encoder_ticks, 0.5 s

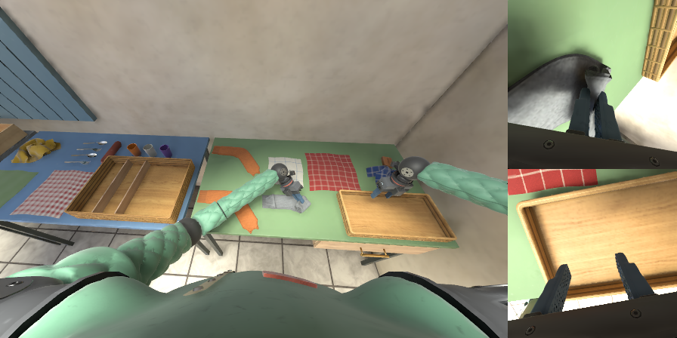R joints -4 83 -25 113 71 -66 29, 521 -598 962, 0 0 -100, 0 -100 0, 58. L joints 27 6 -56 82 71 -79 13, 558 -257 838, -44 -59 -67, -40 -54 74, 8. Torso joints 916. Base. Head 0 52. Camera 136 -8 1667, 61 0 -79, 0 -100 -1
2002,2997,1765,3338,2854,1292,2375,58,2355,2112,1408,2976,2860,1147,2197,8,916,0,0,2048,2048,2639

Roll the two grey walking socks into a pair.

2003,2996,1765,3337,2855,1290,2373,75,2361,2115,1401,2995,2837,1144,2234,6,916,0,0,2048,2048,2639
